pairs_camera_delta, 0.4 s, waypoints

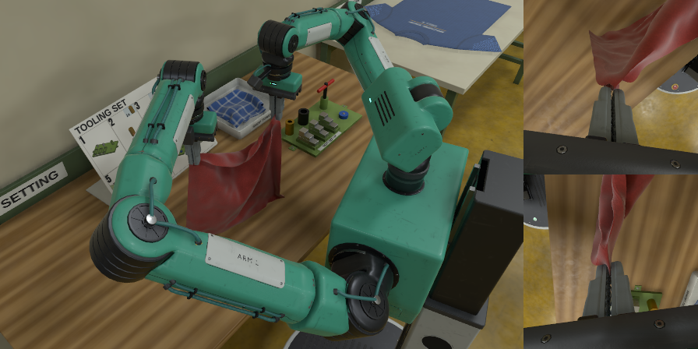R 38 -152 1147, 1 72 69, -91 -29 31, 3. L -153 -37 1021, 0 71 70, 99 9 -9, 2. Base. Camera 1023, -1 -72 -69

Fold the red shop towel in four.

R: position x=-3 y=-21 z=-5 rotation rx=+0.3 ry=-2.6 rz=-2.5 grip=+3 | L: position x=+14 y=+0 z=-26 rotation rx=-0.1 ry=-7.4 rz=-7.0 grip=-1 | base forward=+0 left=+1 turn_left=+0.0
